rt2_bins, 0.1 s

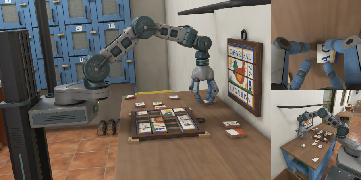R 686 12 847, 1 0 -100, 68 -73 1, 50, tips 0 -30 155, 39 0 158, 0 39 158, -27 0 154. Base. Camera 354 -1337 1224, 1 97 -22, 100 -3 -8

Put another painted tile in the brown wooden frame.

0 126 128 128 128 128 128 199 128 128 128 128 128 128 128 128 128 128 128 128 128 128 128
